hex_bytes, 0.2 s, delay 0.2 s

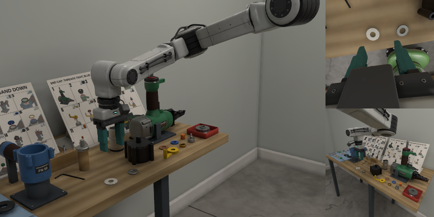R -171 434 1110, 0 100 0, 66 0 75, 56. Camera 555, -1 28 96, 100 3 0

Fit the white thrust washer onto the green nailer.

7ED7D590280080080066D
